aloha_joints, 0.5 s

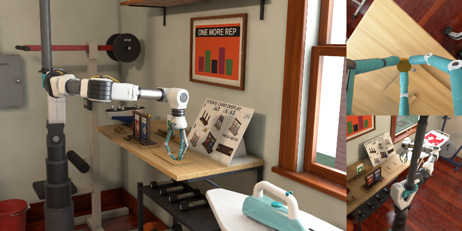R joints 100 70 -107 97 92 -81 -86, 546 -493 46, 0 0 -100, -38 93 0, 18, tips 0 -15 198, 13 7 199, -15 8 198. Torso joints 435. Base. Camera -13 -2207 590, 29 94 -19, 96 -30 1
[1.738, 1.222, -1.861, 1.690, 1.602, -1.421, -1.498, 0.11, 0.000, -0.015, 0.198, 0.013, 0.007, 0.199, -0.015, 0.008, 0.198, 0.435, 0.000, 0.000, 0.000]

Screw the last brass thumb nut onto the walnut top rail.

[1.848, 1.166, -1.794, 1.934, 1.674, -1.561, -1.662, 0.02, 0.000, -0.006, 0.196, -0.002, -0.001, 0.193, -0.001, 0.000, 0.193, 0.435, 0.000, 0.000, 0.000]
